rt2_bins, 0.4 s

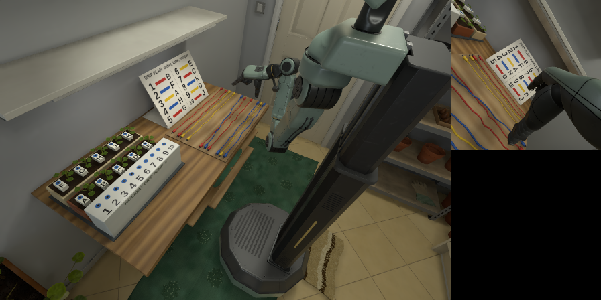R 408 -277 1040, 33 -24 -91, 94 19 29, 81, tips 20 -13 147, 20 121 150, 8 53 89, -13 48 80. Base. Camera 73 675 1613, 27 -64 -72, -88 -47 9

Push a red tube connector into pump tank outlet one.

0 130 119 123 124 129 126 95 128 134 129 128 121 129 128 128 128 128 128 128 128 128 128
